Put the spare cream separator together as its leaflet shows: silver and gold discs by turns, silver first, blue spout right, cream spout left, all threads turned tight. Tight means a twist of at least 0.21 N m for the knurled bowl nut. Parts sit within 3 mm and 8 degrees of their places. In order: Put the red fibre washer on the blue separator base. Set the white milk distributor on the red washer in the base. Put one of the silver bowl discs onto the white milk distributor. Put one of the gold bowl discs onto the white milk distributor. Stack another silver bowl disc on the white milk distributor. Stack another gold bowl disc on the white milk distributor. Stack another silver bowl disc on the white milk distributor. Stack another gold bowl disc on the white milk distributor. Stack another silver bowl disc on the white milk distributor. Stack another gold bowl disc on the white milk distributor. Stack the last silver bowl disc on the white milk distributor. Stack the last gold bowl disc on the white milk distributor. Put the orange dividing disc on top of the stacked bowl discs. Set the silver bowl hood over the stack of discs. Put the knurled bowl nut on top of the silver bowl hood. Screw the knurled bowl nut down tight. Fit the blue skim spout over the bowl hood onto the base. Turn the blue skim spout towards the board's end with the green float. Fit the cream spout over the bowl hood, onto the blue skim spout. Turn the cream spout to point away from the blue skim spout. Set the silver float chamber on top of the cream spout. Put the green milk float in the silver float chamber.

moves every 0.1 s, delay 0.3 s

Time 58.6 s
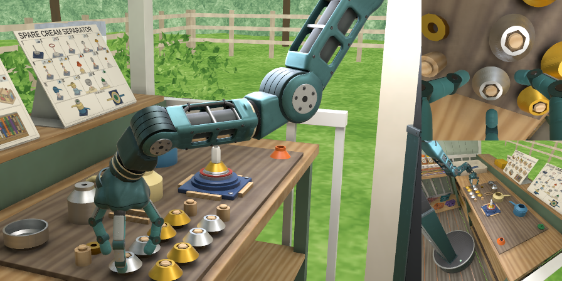C515 R464613470501600500587500451070t500457653i538522653m462522653e537544491

hold
hold
Rt500503500i497498500m503498500
Rt500505500i495497500m505497500
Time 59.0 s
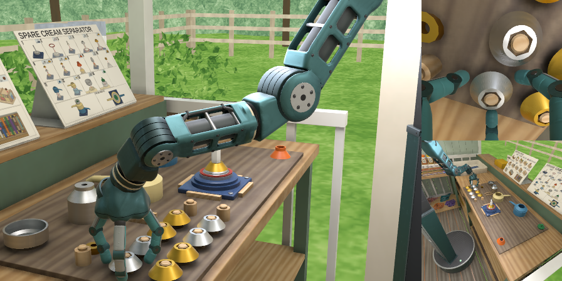C515 R464616470500600500587500451070t500457653i538522653m462522653e536543490

Rt500505500
Rt500505500i495497500m505497500
Rt500505500i495497500m505497500
Rt500505500i495497500m505497500
Rt500502499i497498499m503498499
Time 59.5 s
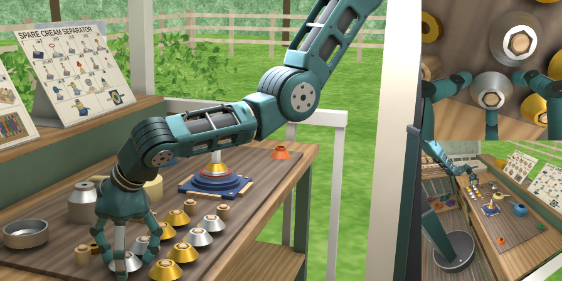C515 R464616470500600500587500451062t500461653i534520653m466520653e536544490

hold
R500498500
R500486500
R501473502500501501500
R505465512500504500500
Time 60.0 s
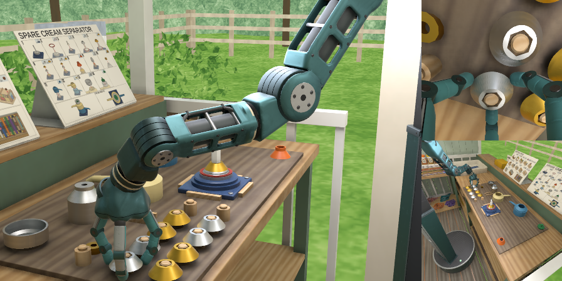C515 R464616470500600500587500451057t500463652i532518653m468518653e536544490

R510463525500507500500
R514467536500511500500
R517473544500514499500
R519478548500516499500
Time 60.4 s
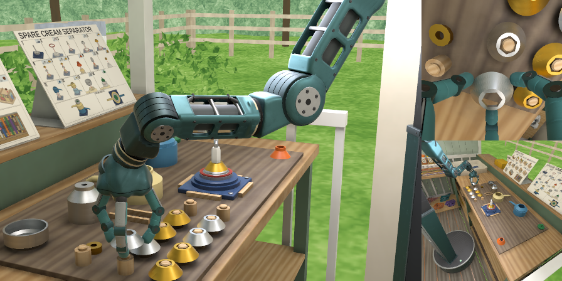C515 R465604474500600500585500448057t500463652i532518653m468518653e539546492

R520482550500517499500
R520485550501518499500
R519487550501518500500
R520488551501519500500
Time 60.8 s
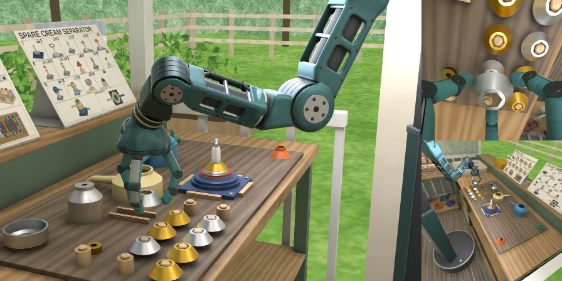C515 R472593493499600499573500431057t500463652i532518653m468518653e545550500

R520489552500520499500
R520490551500521499500
R520491551501521499500
R520492551501521500500
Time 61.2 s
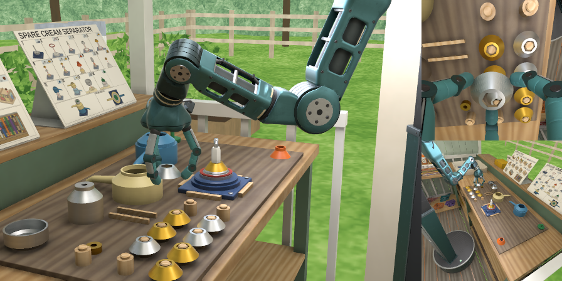C515 R479588512499600500554500416057t500463652i532518653m468518653e550553507

R520493552501522500500
R520494551501522499500
R520494551501522499500
R520495552500522500500
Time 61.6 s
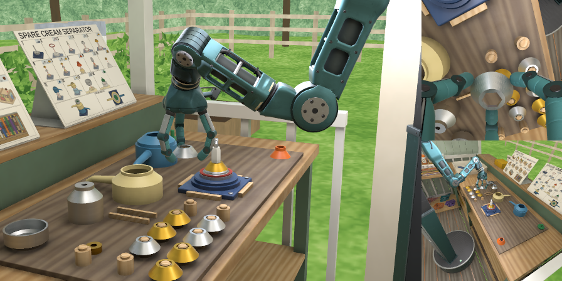C515 R489583537499600499521500402057t500463652i532518653m468518653e552554514

R521497552500522500500
R521499551501521499500
R519501549501520499500
R516506540501516500500
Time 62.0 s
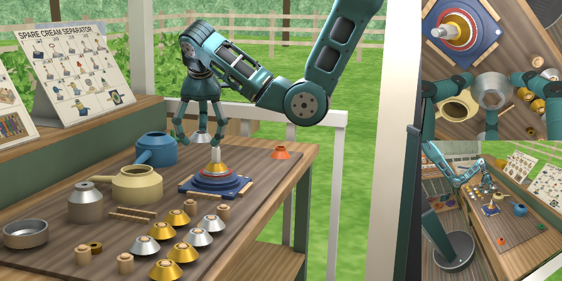C515 R496581557499600499492499400057t500463652i532518653m468518653e551553522

R511509529501511500500
R506506515501506500500
hold
hold
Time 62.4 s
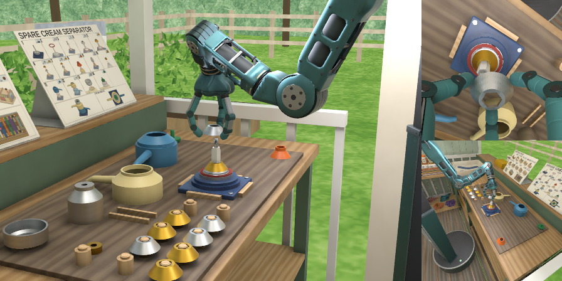C515 R504583579500600500462499408057t500463652i532518653m468518653e549551531

hold
hold
hold
R500513500500501500500
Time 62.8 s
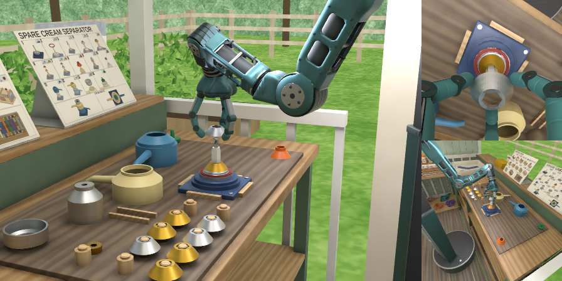C515 R505584582500600500459500409057t500463652i532518653m468518653e549550532

R500526500499502500500
R500529500
R500524500
R501519500
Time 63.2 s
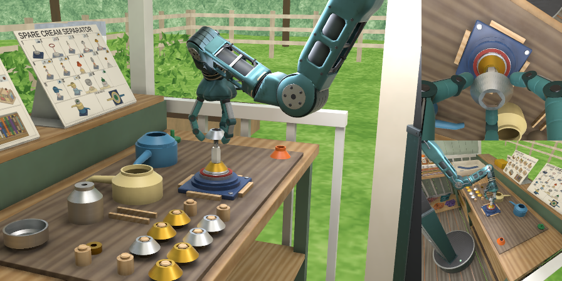C515 R505588582500600500458500409057t500463652i532518653m468518653e550551532

R501515500
R500515500
R500517500
R500516500
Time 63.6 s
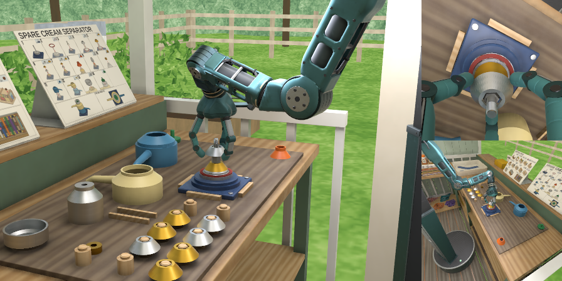C515 R505597582500600499457499410057t500463652i532518653m468518653e552552531

R500514500
R500508500
hold
R500500500
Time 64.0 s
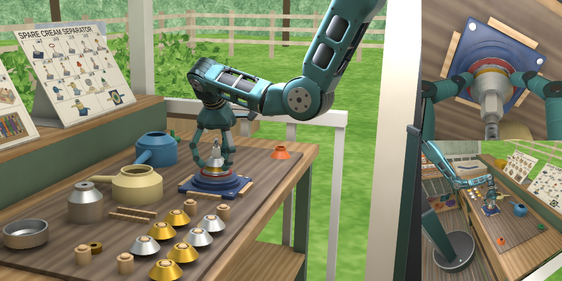C515 R505604582500600499457499410057t500463652i532518653m468518653e552552530

hold
Rt500501500i499498499m501499499
Ri500499500m501500500
Rt500499500i501500500m499500500
Rt500499500i501501500m499501500
Rt500498500i502501500m498501500
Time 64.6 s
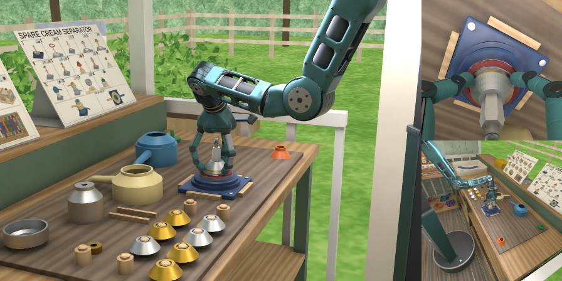C515 R505606582500600499457499410057t500463652i532518653m468518653e553552530

Rt500497500i502501500m498501500
Rt500495500i505503500m495503500
hold
Ri503502500
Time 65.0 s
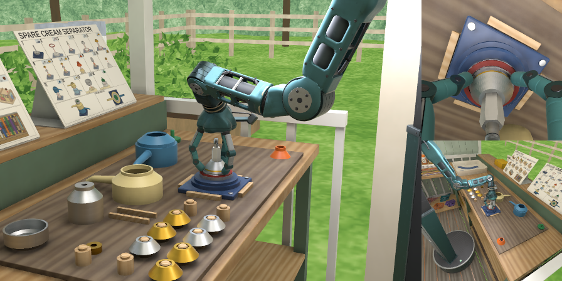C515 R505606582500600499457499410060t500462652i533519653m467519653e553552530

hold
R500497500
R500484500
R500469500
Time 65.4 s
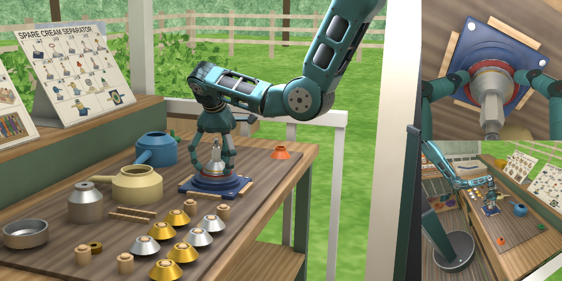C515 R505606582500600499457499410069t500457652i537522653m463521653e553552530

R500456499
R499451495500499499500
R495460479500494499500
R491474462500489500500
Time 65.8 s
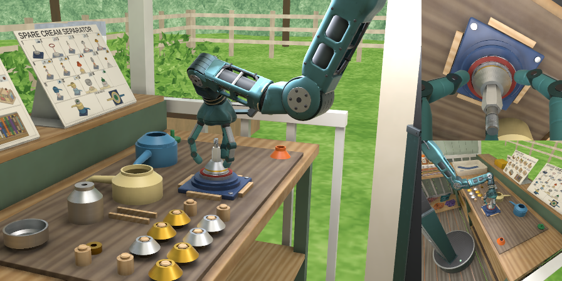C515 R505599582500600500457499410070t500457652i537522653m462522653e552552530

R490488451500486500500
R489497447499485499500
R489503446499484499500
R488506447499483500500
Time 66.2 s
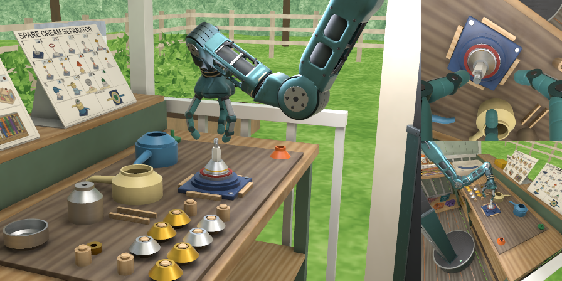C515 R503582574500600500465500406070t500457652i537522653m462522653e550552528

R488509448499483500500
R489510448499482500500
R489511448500482501500
R489512448500482501500
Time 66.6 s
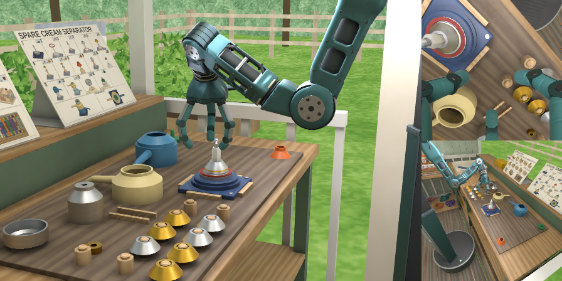C515 R499582550500600500488500401070t500457652i537522653m462522653e554554519

R488513448499482500500
R488513448499482500500
R488513449499483500500
R489514449499483500500
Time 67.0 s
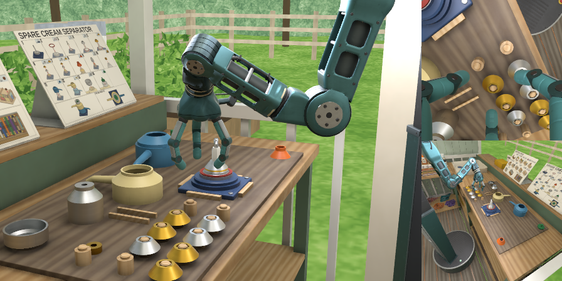C515 R495587528500600501515501401070t500457652i537522653m462522653e558556511

R489514449499483501500
R489514448499484501500
R489515448499485500500
R489515449499486500500
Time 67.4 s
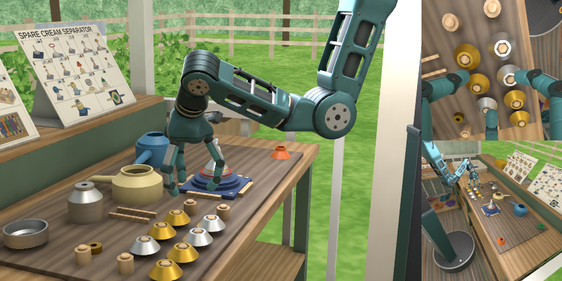C515 R490593505501600501540500408070t500457652i537522653m462522653e558555506

R488515450499486500500
R489515452499487500500
R491513459499490501500
R493510469499493501500
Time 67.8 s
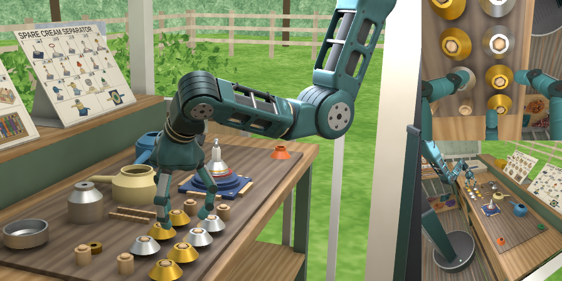C515 R486600482500600500560500420070t500457652i537522653m462522653e554553498

R497505484
R499501495500499500500
hold
hold
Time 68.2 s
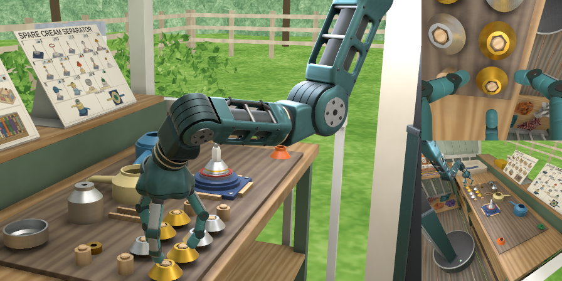C515 R482605464500600500572500431070t500457652i537522653m462522653e549550490

hold
hold
R500510500
R500519500
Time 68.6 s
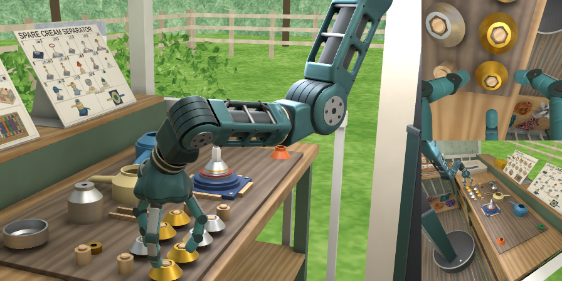C515 R482606463500600500573500431070t500457652i537522653m462522653e548549489

R500521501
R500518501
R500514500
R500510500
